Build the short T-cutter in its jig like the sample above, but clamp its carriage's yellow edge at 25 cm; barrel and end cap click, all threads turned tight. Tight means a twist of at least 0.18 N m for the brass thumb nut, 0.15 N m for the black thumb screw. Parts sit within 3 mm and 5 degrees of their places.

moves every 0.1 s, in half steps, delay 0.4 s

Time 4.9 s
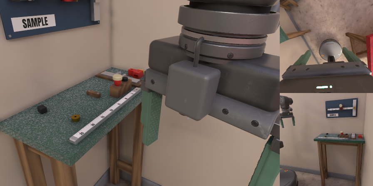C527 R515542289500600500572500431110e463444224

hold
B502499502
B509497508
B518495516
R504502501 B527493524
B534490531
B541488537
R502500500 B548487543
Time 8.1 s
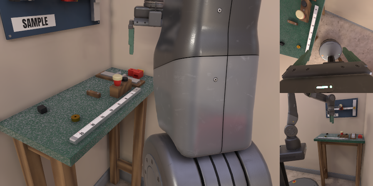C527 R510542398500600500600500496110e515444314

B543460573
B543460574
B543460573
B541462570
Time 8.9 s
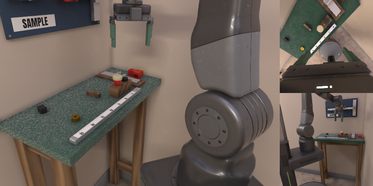C527 R493542423500600500593500537110e530444346

B515486527
B508492514
hold
hold
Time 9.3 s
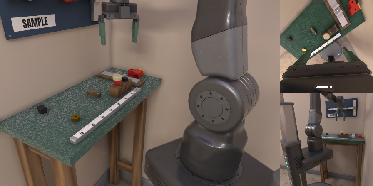C527 R483542431500600500586500552110e532444362

hold
hold
hold
hold
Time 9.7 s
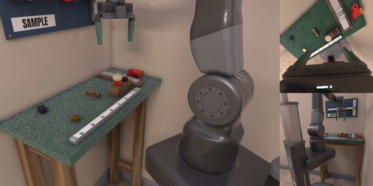C527 R480542432500600500584500555110e533444366

hold
R489508492
R474520484502496502465
R452536472504494503500
R429550461506492503460
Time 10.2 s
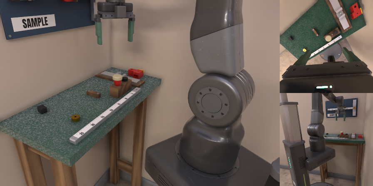C527 R480542431500600500584500555110e533444366

R409564449507488505460
R399574444507488507460
R396576441507488507468
R394576441507488507500
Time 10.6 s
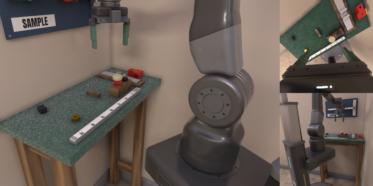C527 R474547428499600501582500557110e529445367

R394576441507486507500
R396574441505486507500
R407568447505488507500
R420556455505492507500
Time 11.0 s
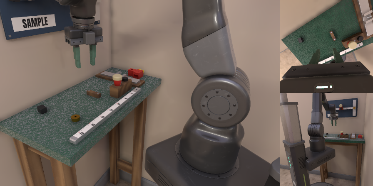C527 R452563416495600506577499564040e514449368

R444538467503494507500
R469524481501496504500
R487510492
R496500497500498502500
